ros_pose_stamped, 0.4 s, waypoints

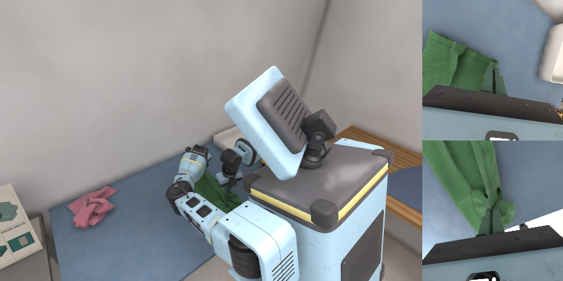R 396 -2 119, 5 -4 -100, -20 -98 3, 4. L 649 -32 73, 38 -32 -87, 0 -94 34, 3. Base. Camera -112 508 911, 64 -51 -57, -61 -79 2
right_pose: {position: {x: 0.3957, y: -0.0016, z: 0.1189}, orientation: {x: 0.994, y: -0.102, z: 0.027, w: 0.017}}
right_gripper: {position: 0.0037}
left_pose: {position: {x: 0.6489, y: -0.0325, z: 0.0726}, orientation: {x: 0.966, y: 0.035, z: 0.188, w: 0.171}}
left_gripper: {position: 0.0027}
base: {forward: 0.0000, left: 0.0000, turn_left: 0.000}

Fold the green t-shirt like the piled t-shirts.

right_pose: {position: {x: 0.3983, y: 0.0310, z: 0.0961}, orientation: {x: 0.971, y: -0.231, z: 0.027, w: 0.050}}
right_gripper: {position: 0.0061}
left_pose: {position: {x: 0.6521, y: -0.0149, z: 0.0570}, orientation: {x: 0.960, y: 0.050, z: 0.173, w: 0.215}}
left_gripper: {position: 0.0051}
